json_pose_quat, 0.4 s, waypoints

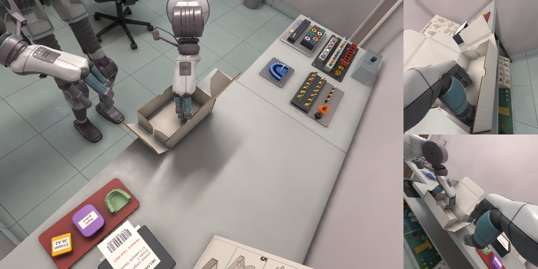R 564 -284 998, 38 13 -92, 81 43 40, 38, tips 21 30 153, 29 88 154, 6 89 154. L 687 -50 874, 19 10 -98, -57 82 -2, 68, tips 21 -14 153, 30 -103 154, 6 -102 154. Base. Camera 926 -480 1498, -18 50 -85, 80 58 18
{"right": {"position": [0.564, -0.284, 0.998], "rotation": [0.132, 0.510, 0.835, 0.156], "gripper": 0.038, "thumb": [0.021, 0.030, 0.153], "index": [0.029, 0.088, 0.154], "middle": [0.006, 0.089, 0.154]}, "left": {"position": [0.687, -0.050, 0.874], "rotation": [0.105, -0.299, 0.948, 0.022], "gripper": 0.068, "thumb": [0.021, -0.014, 0.153], "index": [0.030, -0.103, 0.154], "middle": [0.006, -0.102, 0.154]}, "base": [0.000, 0.000, 0.000]}

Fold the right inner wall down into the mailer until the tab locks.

{"right": {"position": [0.607, -0.334, 0.944], "rotation": [0.266, 0.387, 0.867, 0.166], "gripper": 0.039, "thumb": [0.021, 0.028, 0.154], "middle": [0.006, 0.088, 0.154]}, "left": {"position": [0.688, -0.049, 0.868], "rotation": [0.106, -0.300, 0.948, 0.015], "gripper": 0.067, "thumb": [0.024, -0.015, 0.153], "index": [0.030, -0.102, 0.154], "middle": [0.006, -0.101, 0.154]}}
